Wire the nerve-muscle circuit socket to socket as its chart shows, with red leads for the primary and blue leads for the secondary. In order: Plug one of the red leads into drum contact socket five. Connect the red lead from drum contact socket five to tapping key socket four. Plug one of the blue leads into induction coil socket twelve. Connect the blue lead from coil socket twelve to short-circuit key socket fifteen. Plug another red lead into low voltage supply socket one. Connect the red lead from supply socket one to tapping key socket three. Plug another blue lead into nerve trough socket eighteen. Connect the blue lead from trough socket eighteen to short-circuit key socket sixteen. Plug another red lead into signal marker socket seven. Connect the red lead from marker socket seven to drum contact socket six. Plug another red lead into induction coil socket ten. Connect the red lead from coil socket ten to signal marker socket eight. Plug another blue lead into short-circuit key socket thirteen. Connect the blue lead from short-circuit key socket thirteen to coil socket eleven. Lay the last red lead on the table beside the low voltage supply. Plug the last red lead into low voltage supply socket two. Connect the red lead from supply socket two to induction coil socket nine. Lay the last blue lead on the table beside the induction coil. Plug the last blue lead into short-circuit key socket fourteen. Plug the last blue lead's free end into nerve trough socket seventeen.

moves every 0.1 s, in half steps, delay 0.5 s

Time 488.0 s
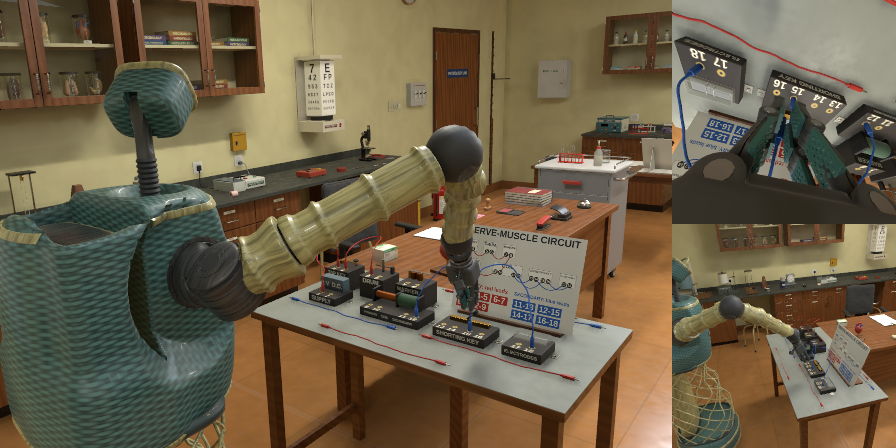C514 R592664661525590536418500557011e557539548

R508522509
R502514507
hold
R499500502
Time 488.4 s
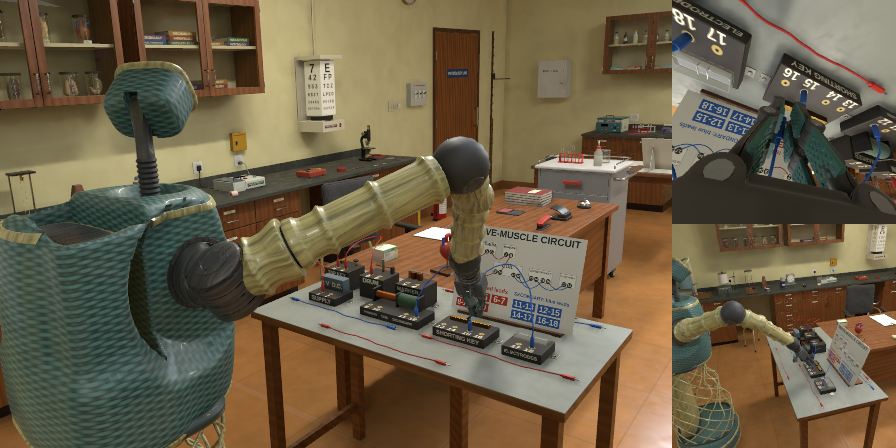C514 R598671664527582550412500547011e560544546

hold
R499500504
hold
hold
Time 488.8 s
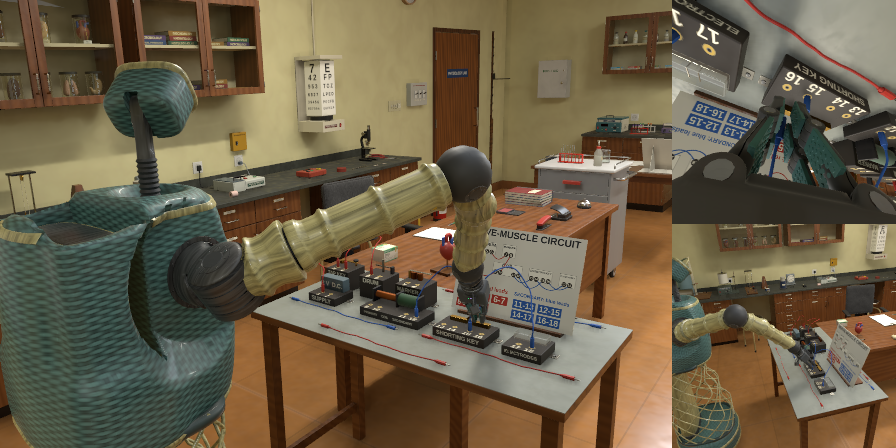C514 R600676665527581552411500546011e562549548

R499498497
hold
hold
hold
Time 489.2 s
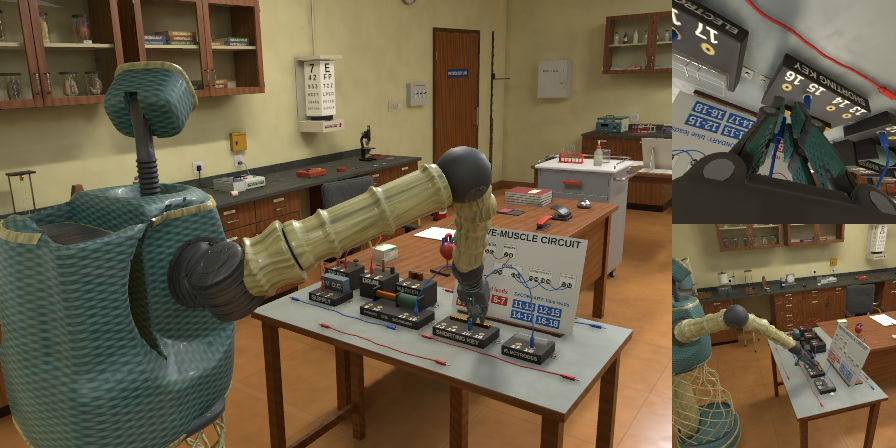C514 R600676666527581552411500546011e562549548

R500508500501500498500
R503518499
R503530497
R503538499
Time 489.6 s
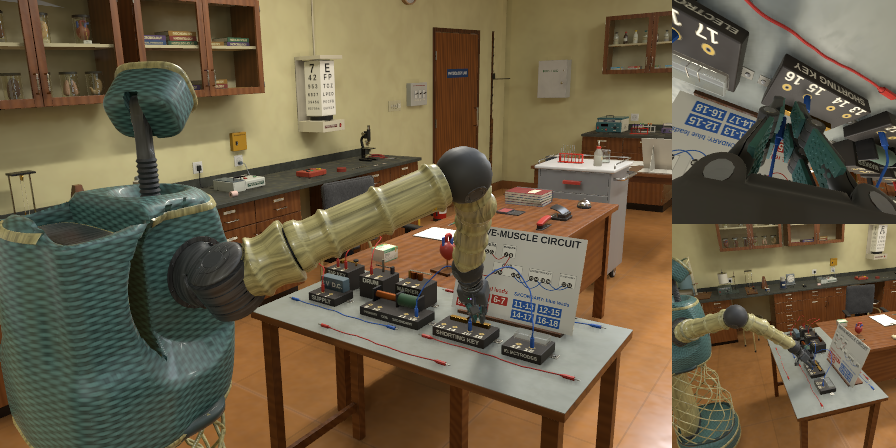C514 R600676665527581552411500546011e562549548

R502532501
R500524500
R499518497
R498514499
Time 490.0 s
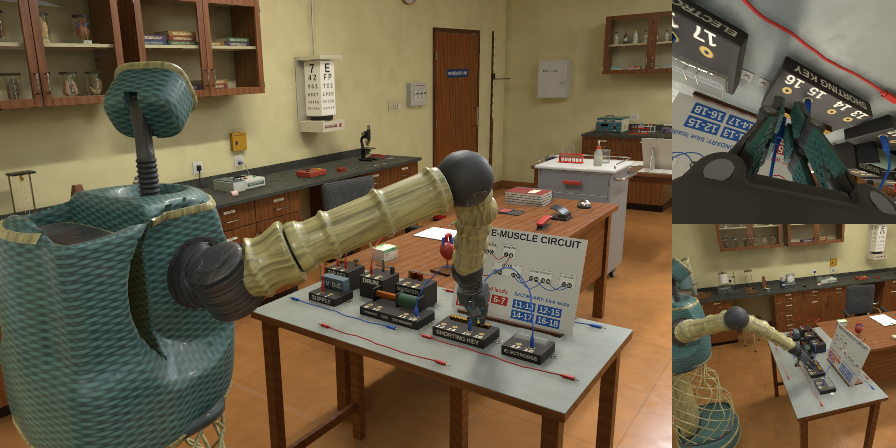C514 R600679665528581552411501546011e563551548

R500508500
R500506500
hold
hold
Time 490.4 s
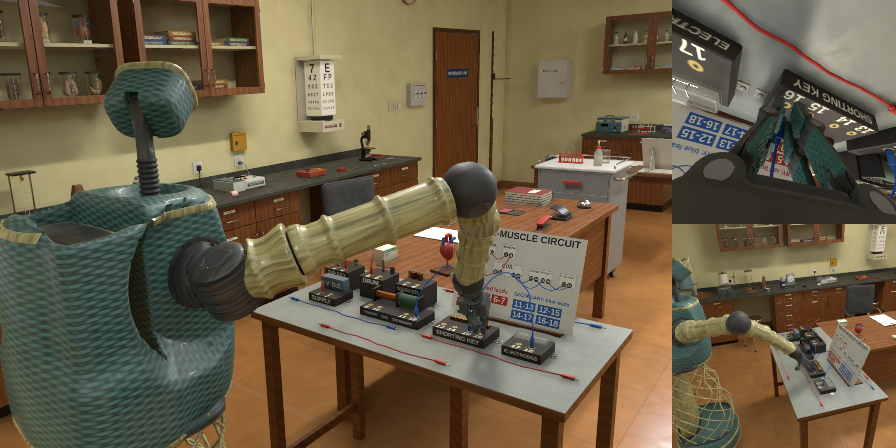C514 R600686665528581552411501546011e565557548

R498502499497500501500
R498502499492500504500
R496504499485500506500e476458557
R497502501483500507500
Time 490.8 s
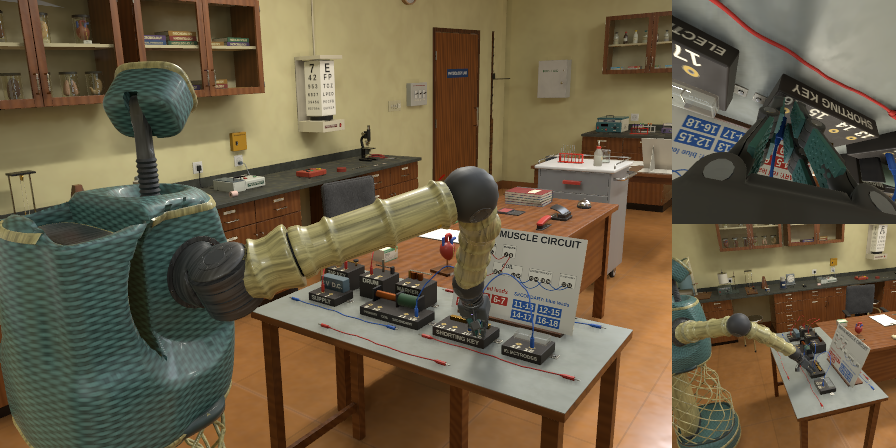C514 R600687665527581552411500546011e565560548

R500502500483502507500e483478543
R498500499482500509500e494496523
R498500499482500509500
R498500499482500509500
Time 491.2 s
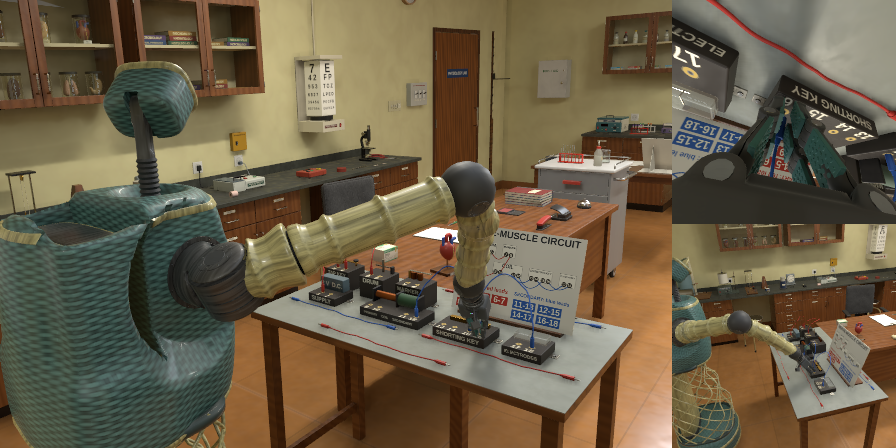C514 R600687665526583550411500546011e564557551

R497500501482500509500
R497502501484500509500
R497506501487500508500
R498510499489500507500
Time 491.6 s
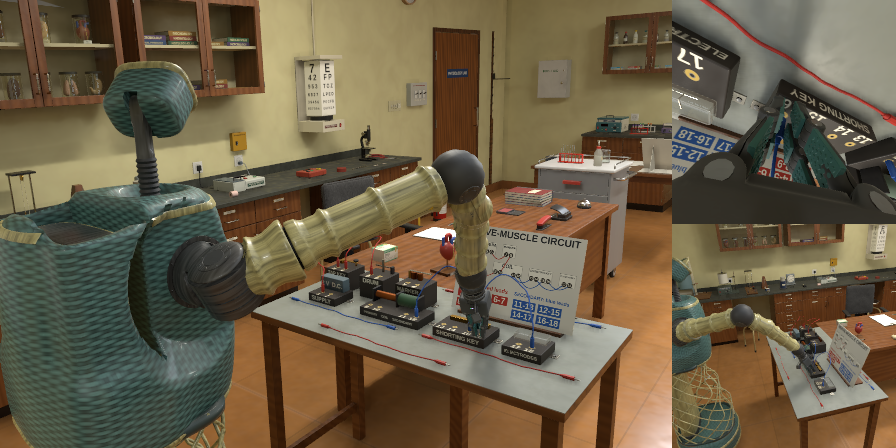C514 R601687665521590539411501546011e561552559

R496516499
R498522499
R498526499
R498528499499500502500
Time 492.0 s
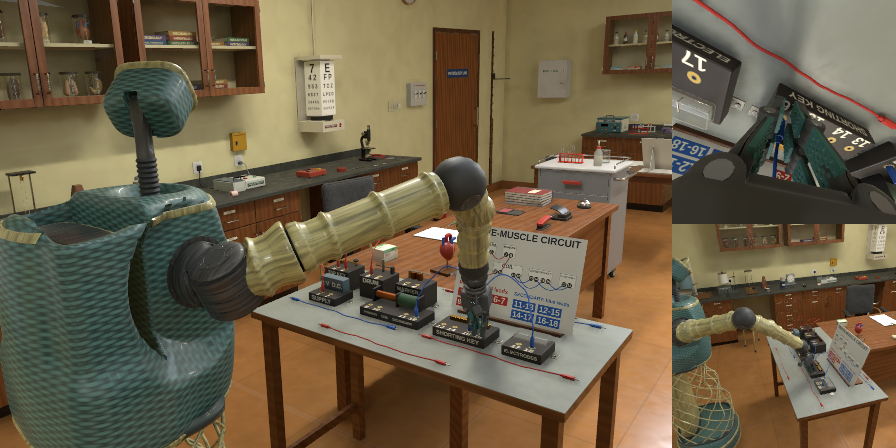C514 R601687665516595528411501546011e562556560

hold
hold
hold
hold
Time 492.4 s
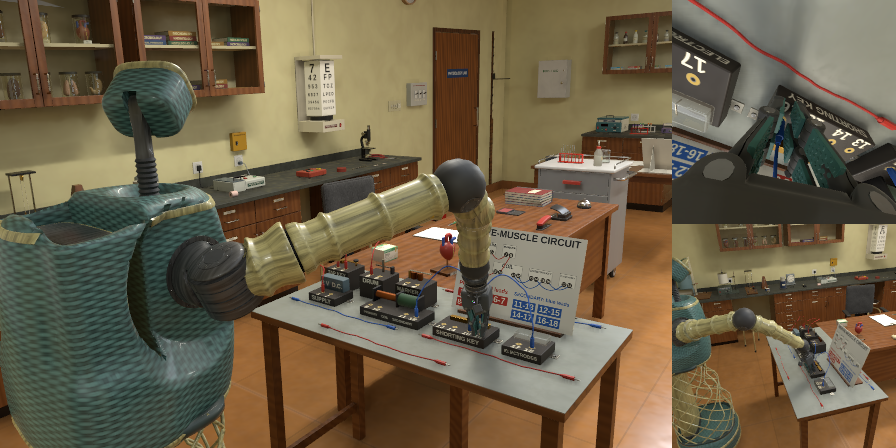C514 R601688665515595526411501546011e562558561

R497504501
R497496501
R498494499
hold
hold
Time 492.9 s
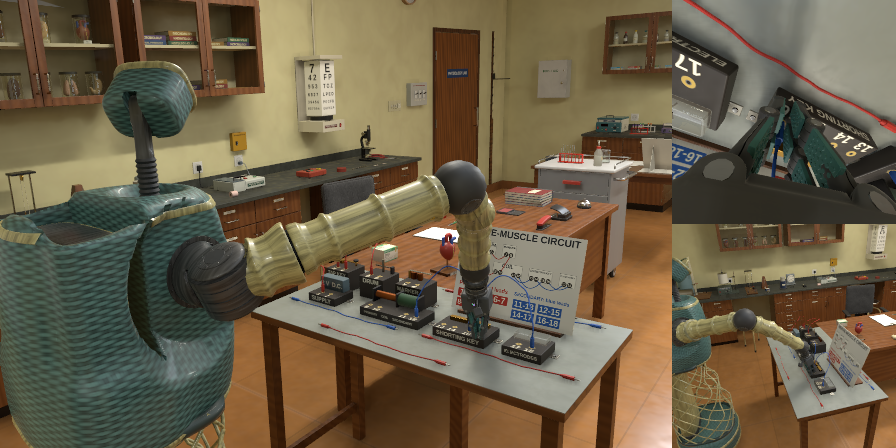C514 R601689665515595527411501546010e563559561

R498494499500500500511
hold
hold
R498498499
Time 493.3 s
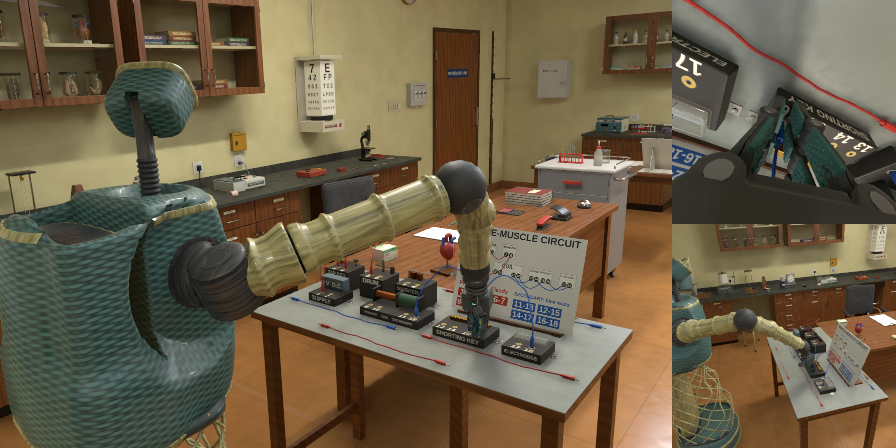C514 R601689665514596526411500546010e563558561

R498496499
R497490497
R494478492498498499500
R492466485496496501500
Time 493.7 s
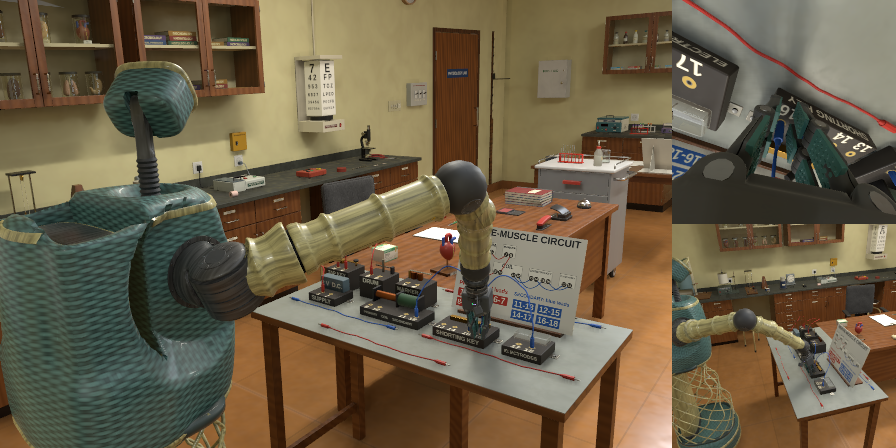C514 R601689665514596525411500546022e563558561

R491454482492490504500e503488467
R491446482487484506500e505494466
R495444484482480509500
R499444485478476508500
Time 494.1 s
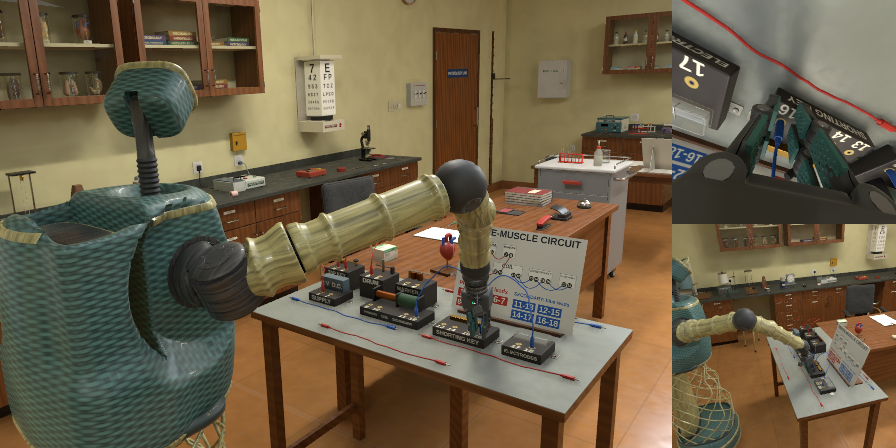C514 R600688665514596526411500546022e562557560

R498444487477474507500
R496444488475472506500
R496446488475472506500
R496450488475474504500e489486526
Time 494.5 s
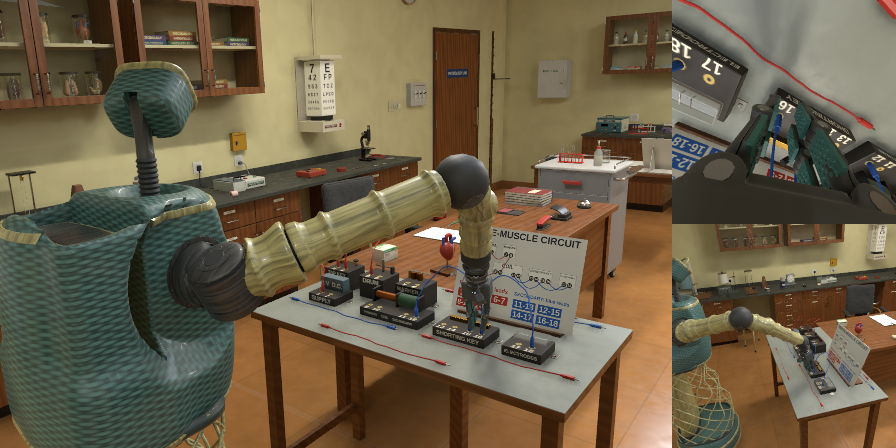C514 R599678661510597521408501540022e563554554

R491462489474474502500e488488530
R485478489472472501500e487490540
R476496490473472499500e485490545
R472512489473472497500e486496548
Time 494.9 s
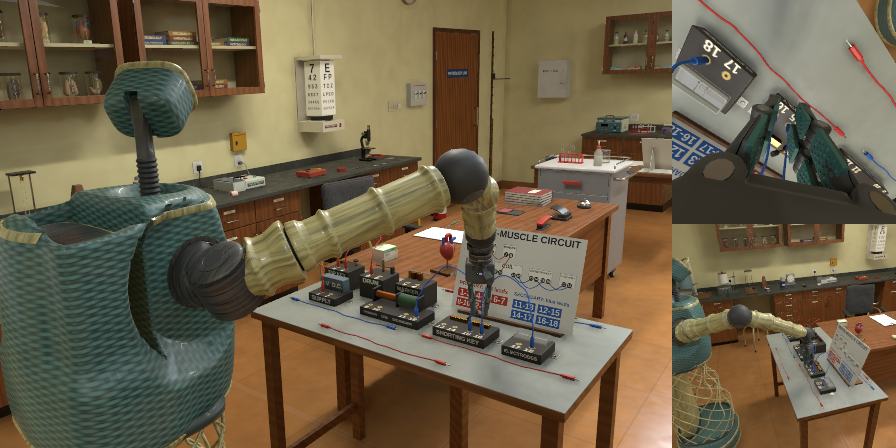C514 R598666658502600506402501521022e561551555

R468522487473472497500e485498544
R467528487474474495500e484498547
R466530488475474494500e481498549
R463528490475474494500
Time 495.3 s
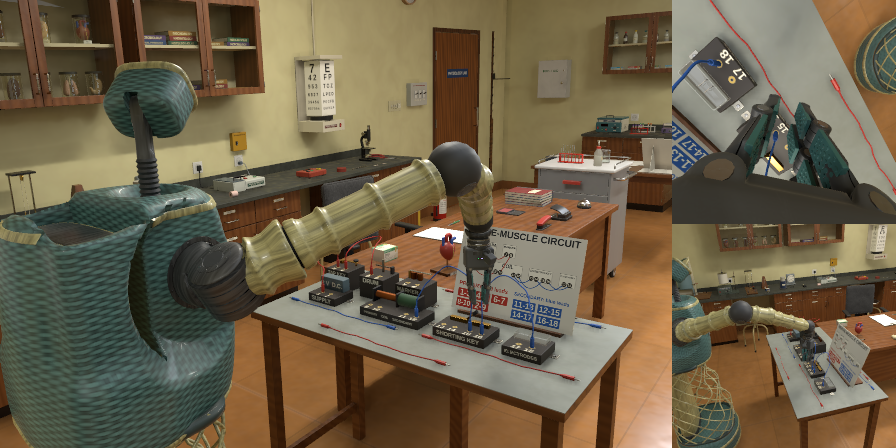C514 R596658655500599487400501501022e559548561

R462528487475472492500
R462528487476472490500
R460528488476472490500
R462528487477474488500e474498550
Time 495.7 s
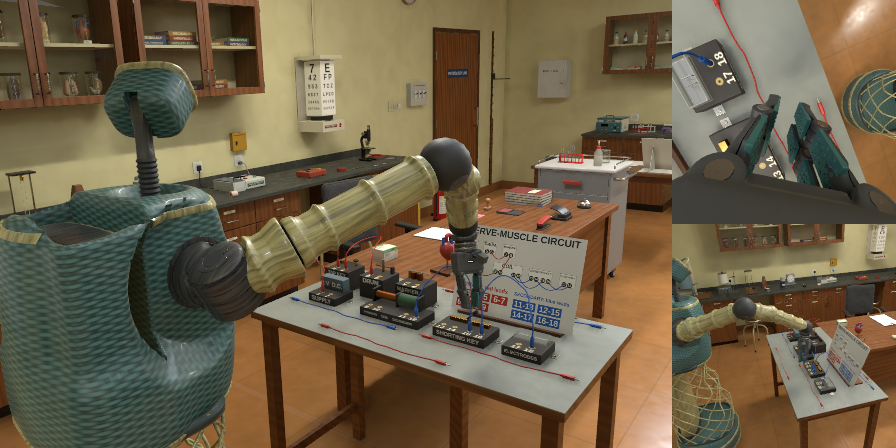C514 R590662652507595469402501480022e556547570

R462528487479474487500e474500550
R462530487479474487500e469498553
R460530488480474485504e466500558
R457530490482474485500e464502557
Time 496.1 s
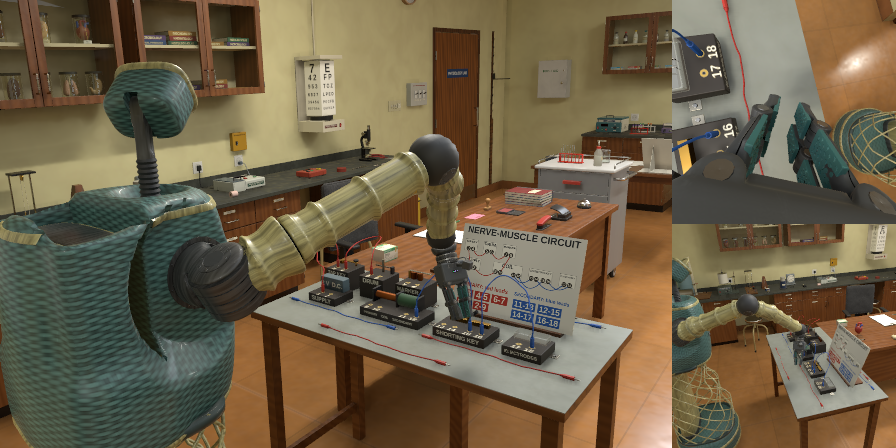C514 R582669649521587455408501460022e551546581

R460532488482474485508e464508557
R465536486484476484500e466516556
R475538487487482487503
R485536493492488491500
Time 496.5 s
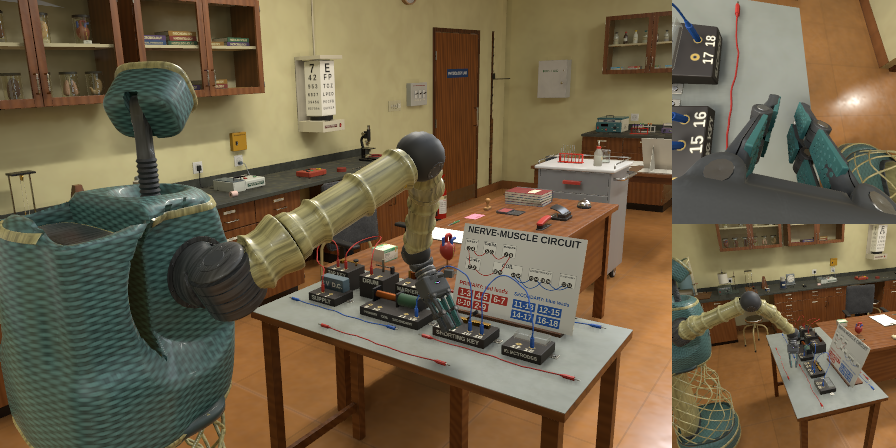C514 R574675646538576447419501442022e545545593

R494530494
R497522497498498499500
R500512500
hold
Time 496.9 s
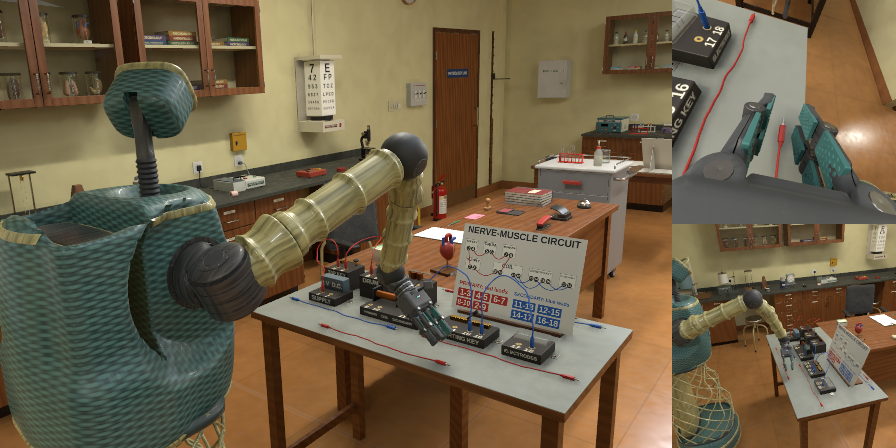C514 R566682643557563447432501427033e537547605

hold
R501500498
hold
hold
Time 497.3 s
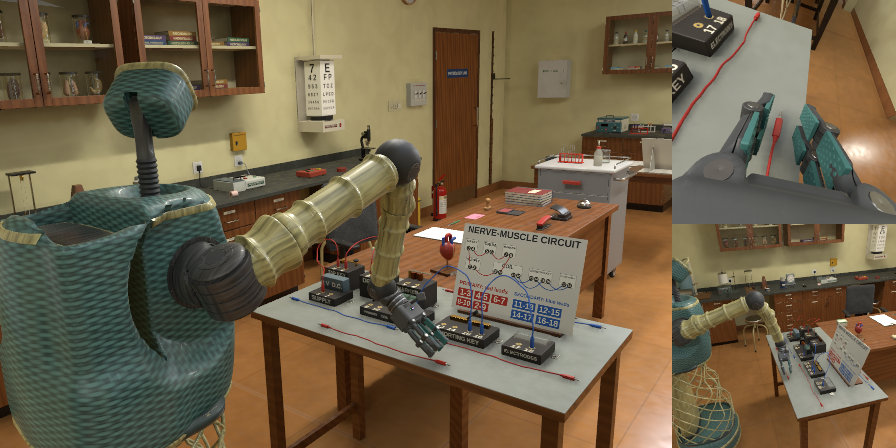C514 R564689642562559448436500423036e535551611

hold
R500500500
hold
hold
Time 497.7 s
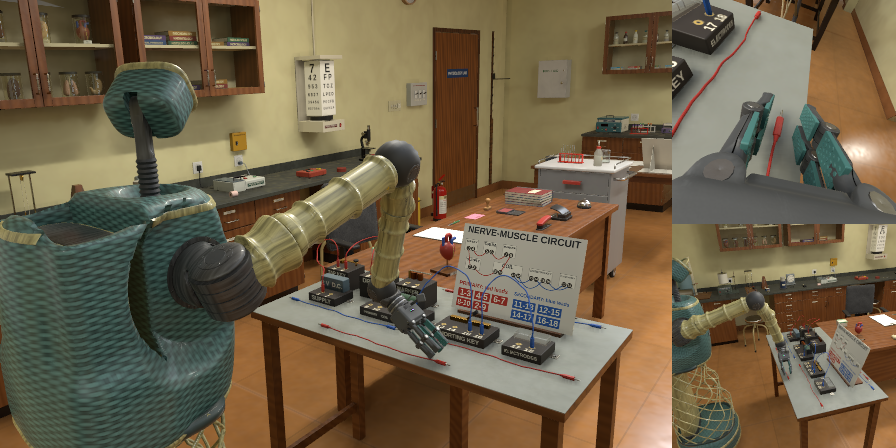C514 R564690642562559448436500423036e535552612

hold
R503504497500500500492
R506510494500500500482
R509518492e509516499
R509522492e511520498
R506520496
R503516499
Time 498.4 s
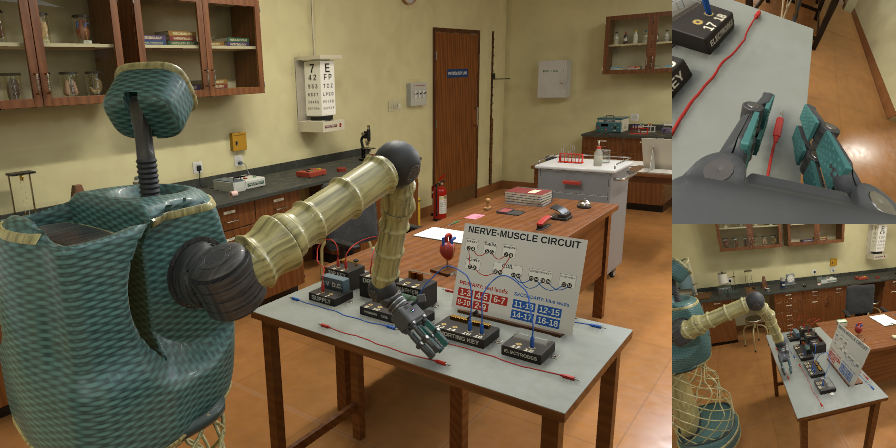C514 R564690642562559448436500423036e535552611

R500512500
R498510499
hold
R500510500502502501483
